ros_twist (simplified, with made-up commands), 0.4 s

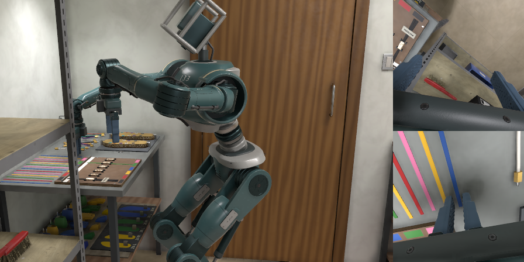R 487 -359 23, 0 0 -100, -46 -89 0, 15. L 401 162 231, 0 0 -100, 0 100 0, 110. Base. Camera 582 1465 582, -33 -91 -26, -94 34 0

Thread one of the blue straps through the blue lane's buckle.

right_twist: {linear: {x: 0.000, y: 0.001, z: -0.024}, angular: {x: 0.00, y: 0.00, z: 0.00}}
right_gripper: {position: 0.015}
left_twist: {linear: {x: 0.000, y: 0.000, z: 0.000}, angular: {x: 0.00, y: 0.00, z: 0.00}}
left_gripper: {position: 0.110}
cmd_vel: {linear: {x: 0.000, y: 0.000}, angular: {z: 0.000}}
